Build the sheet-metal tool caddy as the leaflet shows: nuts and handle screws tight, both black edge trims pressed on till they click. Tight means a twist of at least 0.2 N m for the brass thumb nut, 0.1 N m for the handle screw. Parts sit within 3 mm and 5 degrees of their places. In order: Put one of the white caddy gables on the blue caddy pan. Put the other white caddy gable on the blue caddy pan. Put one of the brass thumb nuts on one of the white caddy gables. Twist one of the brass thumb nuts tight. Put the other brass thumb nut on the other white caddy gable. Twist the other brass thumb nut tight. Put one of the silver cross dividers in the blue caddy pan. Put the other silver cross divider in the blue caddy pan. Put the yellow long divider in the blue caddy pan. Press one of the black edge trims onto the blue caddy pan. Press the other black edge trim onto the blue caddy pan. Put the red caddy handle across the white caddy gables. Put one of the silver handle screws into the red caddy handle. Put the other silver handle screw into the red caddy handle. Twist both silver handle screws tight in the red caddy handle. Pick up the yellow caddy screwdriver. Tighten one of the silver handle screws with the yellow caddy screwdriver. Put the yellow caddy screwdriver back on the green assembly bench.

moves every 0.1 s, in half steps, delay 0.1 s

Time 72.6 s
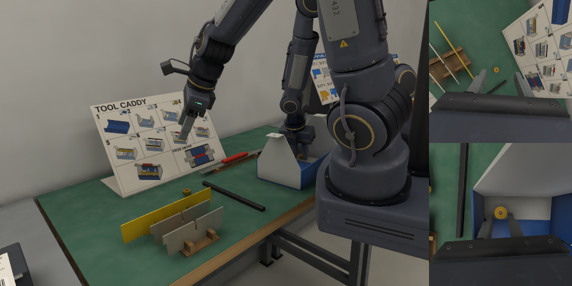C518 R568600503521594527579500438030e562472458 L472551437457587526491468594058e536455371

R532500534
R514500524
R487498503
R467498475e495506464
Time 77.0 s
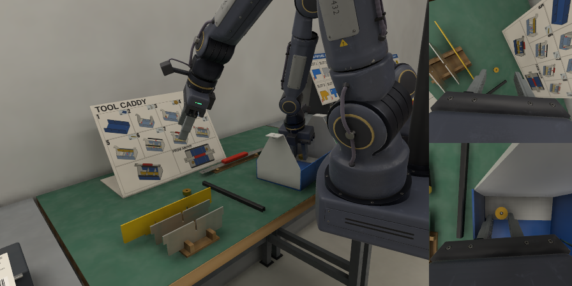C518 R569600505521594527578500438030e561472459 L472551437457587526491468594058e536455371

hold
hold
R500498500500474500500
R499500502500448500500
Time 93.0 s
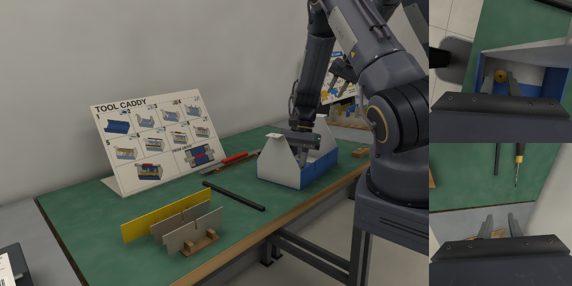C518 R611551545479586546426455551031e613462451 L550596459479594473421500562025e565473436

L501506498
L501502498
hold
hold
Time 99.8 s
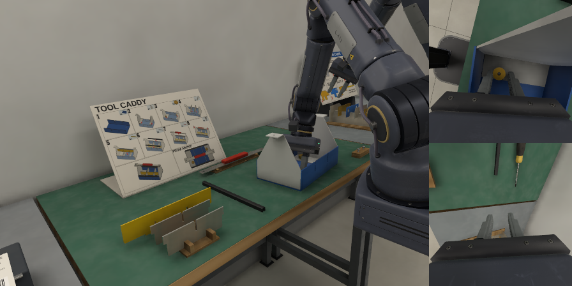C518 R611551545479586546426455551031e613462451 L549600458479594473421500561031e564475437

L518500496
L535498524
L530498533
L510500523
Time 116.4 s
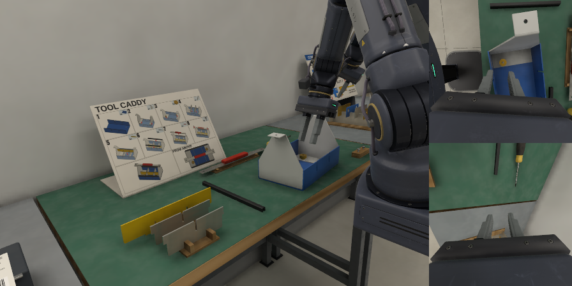C518 R611551546479586546426455551031e613462451 L560566458471594481444500583031e569458413

L450454402495496503500
L432478399495496503500
L421496402497494503500
L419506408497496505500
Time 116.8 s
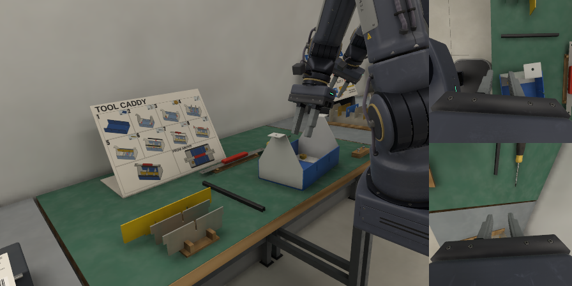C518 R611551545479586546426455551031e613462451 L546560438470593478442500581031e562453393

L417512409497496505500
L414518411497496503500
L411522414497496503500
R501500498 L408524417497496505500
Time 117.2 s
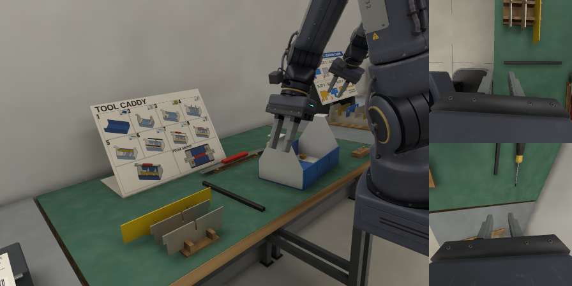C518 R611551545479586546426455551031e613462451 L526564419468591475439501579031e556453382

L407526421497496505500
L409526424497496505500
L404528427497496505500e478508519
R502498499 L402530434497498505500
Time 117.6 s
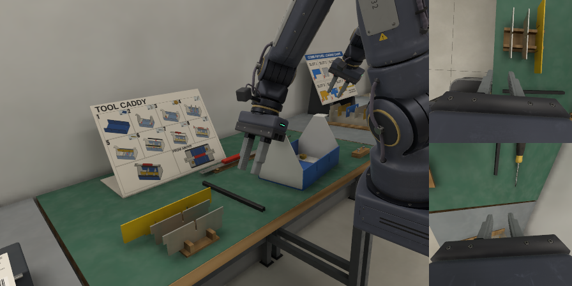C518 R611551545479586546426455551031e613462451 L505570403467590472437501577031e552454381

L401532444497498505500
L403532453499496504500
L421524469499498504500
L443516483499498504500
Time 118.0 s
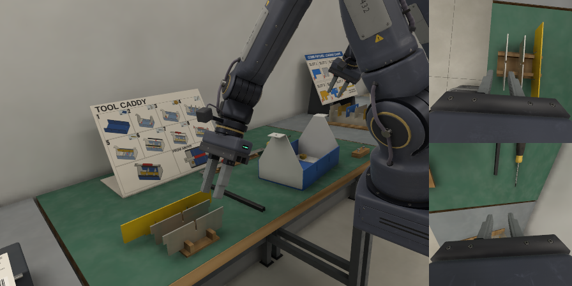C518 R610551545479586546426455551031e613462451 L485577393465589470435501576031e543459390

L472506495
L492502498
hold
hold
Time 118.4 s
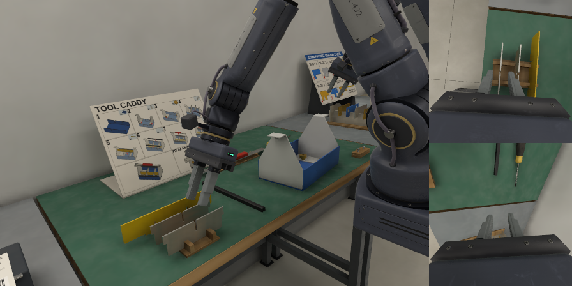C518 R611551545479586546426455551031e613462451 L481578393465588469435500576031e540460391

L502498501
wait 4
L504498501
hold
hold
hold
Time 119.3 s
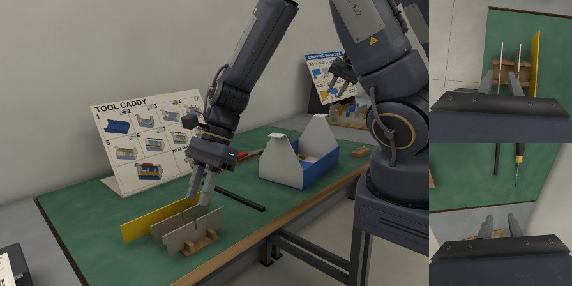C518 R611551545479586546426455551031e613462451 L482578393465588469435500576031e540460392

L504516501500500500491
L507534504
L505538503
L502536499500502500500
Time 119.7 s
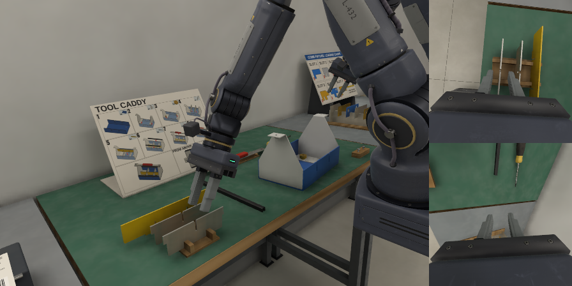C518 R611551545479586546426455551031e613462451 L482584394465588469434500576029e538463397

L497532495
L494528492
L492524490
L492522490
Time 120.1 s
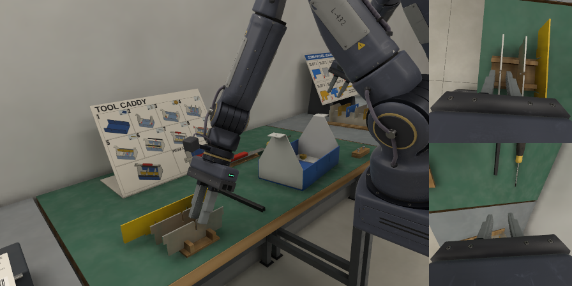C518 R611551545479586546426455551031e613462451 L481591392465588469435500576022e533468403

L497512495
L501502498
hold
L502498499500500500478
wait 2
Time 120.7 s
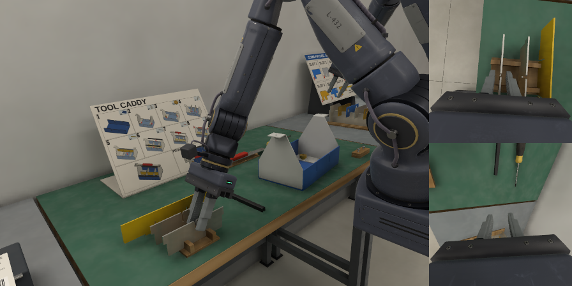C518 R611551545479586546426455551031e613462451 L480593391465588469435500576022e532469404

hold
hold
hold
hold
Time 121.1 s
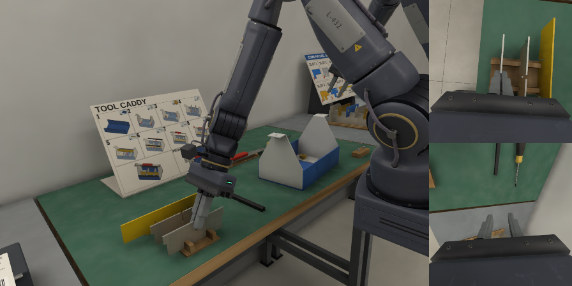C518 R611551545479586546426455551031e613462451 L480593392465588470435500576002e532469404

hold
L502476499
L504450501
L507436506
L513432512500504500500
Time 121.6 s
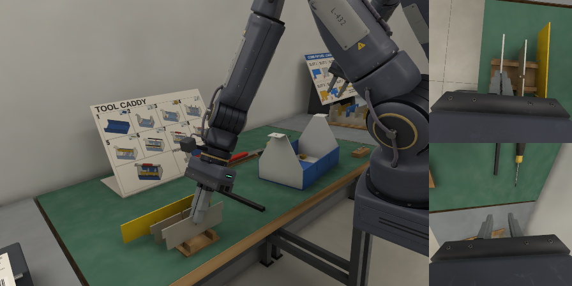C518 R611551545479586546426455551031e613462451 L480586392465588470435500576002e537463396

L532434535501514496500
L551442557502524492500
L563442573502530492500
L567442576502530492500
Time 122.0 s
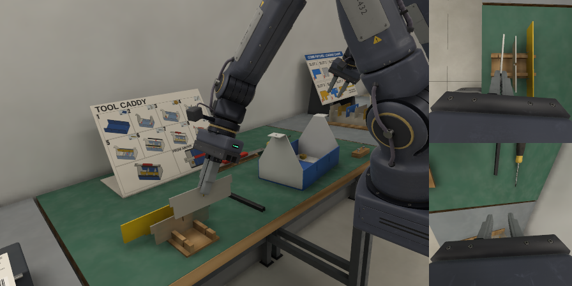C518 R611551545479586546426455551031e613462451 L488572401464590475446501584002e547456383

L572442579502532492500
L571444577502532492500
L570446579503532495500
L569448581503534495500
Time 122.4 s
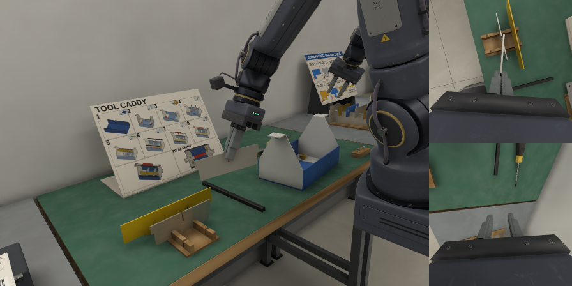C518 R611551545479586546426455551031e613462451 L504560418464592485468502595002e554454374

L573450582503534497500
L573452584503532497500
L573458584502532499500
L578464589502534499500
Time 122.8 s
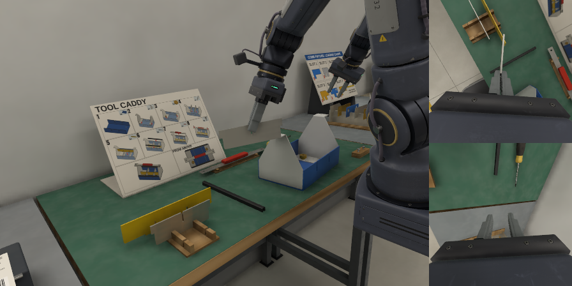C518 R611551545479586546426455551031e613462451 L519549436464593496492501600002e556453373

L580470590502534499500
L578478589504534501500
L578490587504534501500e515496554
L578500587503532503500
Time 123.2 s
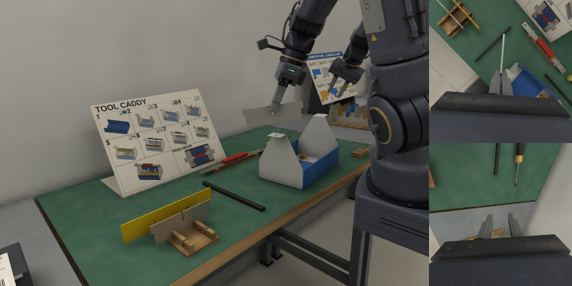C518 R611551545479586546426455551031e613462451 L537543455464593507518499598002e558452383

L580514590503534503500
L576532587503534505500
L571548581505534505500
L567562576505532505500
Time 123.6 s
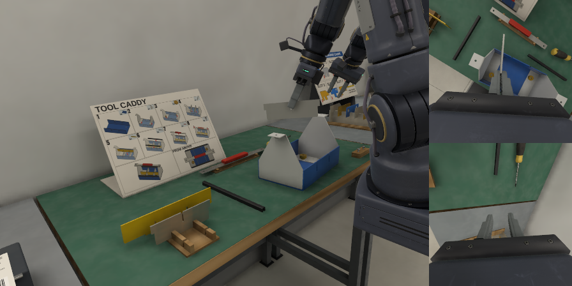C518 R611551545479586546426455551031e613462451 L554548474464592518542499591002e563454400

L559572566504532507500
L551580557504532507500
L540578544504528507500
L525566530503520505500
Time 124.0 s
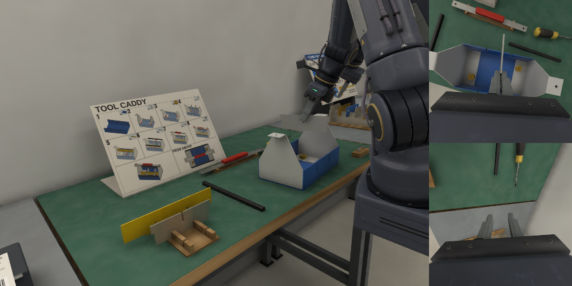C518 R611551546479586546426455551031e613462451 L566565488465589528563500578002e570460419

L513556514501510502500
L503544503
L501524498
L499506496
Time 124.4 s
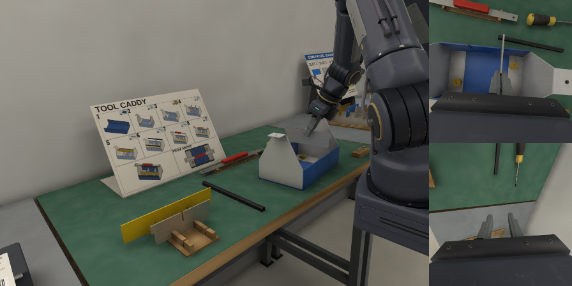C518 R611551546479586546426455551031e613462451 L569576491465588531568501574002e574464426

hold
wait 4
L499498498
hold
hold
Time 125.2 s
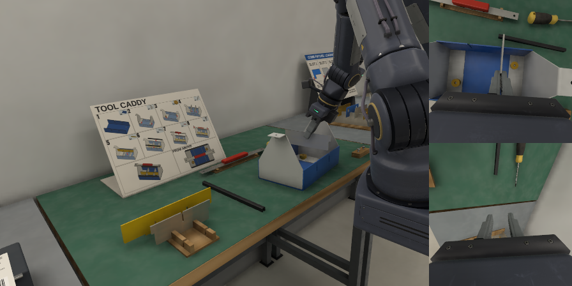C518 R611551546479586546426455551031e613462451 L569577491465588531568500574002e573464426

hold
L501504496499502496500
L503510497498502493500
L501510498497502495500
L498508499
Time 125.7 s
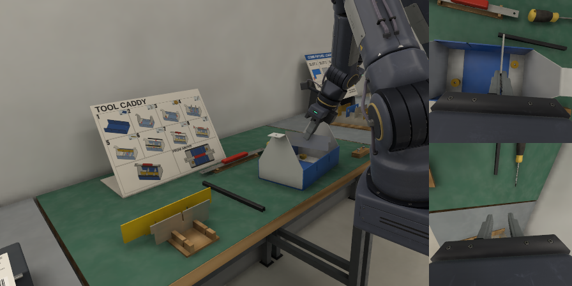C518 R611551545479586546426455551031e613462451 L569578491468590530568499573002e571465427

L498506499500500500500e511504505
L500504500501500502500e517502505
L501506498503500505500e517502507
L501512496505500503500
